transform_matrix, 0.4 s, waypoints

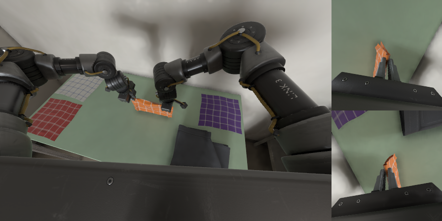R 502 1 953, 30 -7 -95, -93 21 -31, 9. L 550 225 954, 30 -7 -95, 93 -20 31, 9. Base. Head 3 58. Camera 119 4 1515, 53 3 -85, 5 -100 0
right matrix: -0.220 -0.929 0.298 0.502 -0.976 0.209 -0.070 0.001 0.002 -0.306 -0.952 0.953; gripper: 0.009
left matrix: 0.214 0.930 0.298 0.550 0.977 -0.202 -0.072 0.225 -0.007 0.307 -0.952 0.954; gripper: 0.009
base: 0.000 0.000 0.000
head: 0.051 1.012

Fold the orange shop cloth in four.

right matrix: -0.211 -0.931 0.299 0.496 -0.977 0.200 -0.067 0.003 0.003 -0.306 -0.952 0.940; gripper: 0.005
left matrix: 0.214 0.930 0.299 0.544 0.977 -0.202 -0.072 0.224 -0.007 0.307 -0.952 0.940; gripper: 0.005
head: 0.048 1.012
